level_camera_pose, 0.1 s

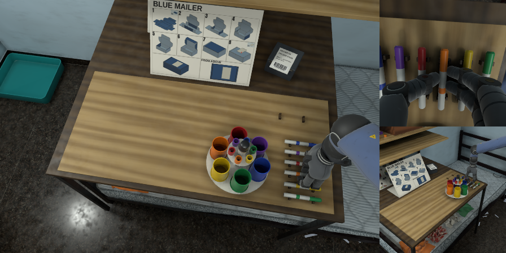R 389 982 299, 0 100 1, -16 1 -99, 9, tips 0 -16 176, 15 16 178, -15 16 178. Base. Camera 1797, -1 90 44, 100 1 0
R597746325500600501484501401009t500500500i500500500m500500500 B500500500

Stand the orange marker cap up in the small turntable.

R596741325502600503488504401000t500506497i500494498m500493498
